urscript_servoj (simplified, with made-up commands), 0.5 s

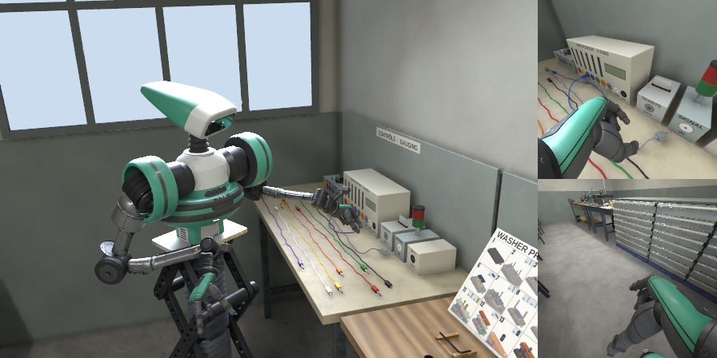R joints -29 18 -36 140 -56 -100 129, 277 -196 91, 60 0 -80, -1 -100 -1, 72, tips 15 -12 123, 15 106 124, 6 43 74, -10 40 66, -22 39 60. L joints -46 29 35 132 -4 -80 125, 259 558 111, 54 23 -81, 38 -93 -1, 20, tips 15 -22 125, 15 -71 125, 6 -44 74, -10 -40 66, -22 -39 59. Torso joints 362. Base. Camera 1170 -859 850, -67 68 -30, 72 69 -5
right: servoj([-0.5007, 0.3055, -0.6269, 2.4461, -0.9740, -1.7442, 2.2505])
right: rq_move(64)
right: set_thumb([0.015, -0.012, 0.123])
right: set_index([0.015, 0.106, 0.124])
right: set_middle([0.006, 0.043, 0.074])
right: set_ring([-0.010, 0.040, 0.066])
right: set_little([-0.022, 0.039, 0.060])
left: servoj([-0.7983, 0.5136, 0.6030, 2.3058, -0.0722, -1.3909, 2.1778])
left: rq_move(201)
left: set_thumb([0.015, -0.022, 0.125])
left: set_index([0.015, -0.071, 0.125])
left: set_middle([0.006, -0.044, 0.074])
left: set_ring([-0.010, -0.040, 0.066])
left: set_little([-0.022, -0.039, 0.059])
set_torso([0.362])
set_base([0.000, 0.000, 0.0000])

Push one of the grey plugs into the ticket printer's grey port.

right: servoj([-0.5012, 0.3057, -0.6271, 2.4477, -0.9744, -1.7448, 2.2498])
right: rq_move(65)
right: set_index([0.016, 0.106, 0.124])
right: set_little([-0.021, 0.039, 0.060])
left: servoj([-0.6693, 0.5598, 0.6011, 2.1633, 0.0799, -1.4062, 2.1807])
left: rq_move(239)
left: set_thumb([0.015, -0.031, 0.123])
left: set_index([0.016, -0.065, 0.124])
left: set_middle([0.006, -0.044, 0.073])
left: set_ring([-0.010, -0.040, 0.065])
left: set_little([-0.021, -0.039, 0.059])
set_base([0.000, 0.000, -0.0001])
